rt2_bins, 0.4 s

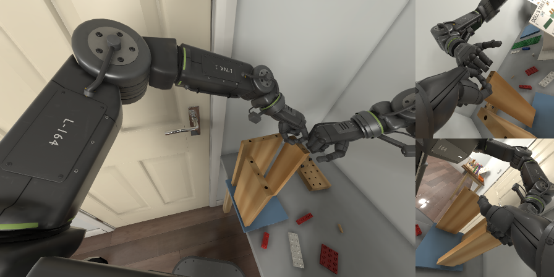R 413 -241 1067, -1 22 -98, -6 97 22, 0, tips 62 72 57, 17 35 53, 5 34 54, -8 31 47, -17 32 45. L 460 -193 1069, -4 -21 -98, 19 96 -22, 0, tips 27 -50 93, 21 -55 93, 5 -34 54, -8 -31 50, -18 -31 46. Base. Camera 133 8 1400, 68 8 -73, 12 -99 0

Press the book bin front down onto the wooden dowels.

0 128 128 127 127 129 129 255 128 128 128 128 128 128 128 128 128 128 128 128 128 128 128 128 128 128 128 128 128 255 130 127 128 128 128 129 128 128 128 128 128 128 128 128 128 128 128 128
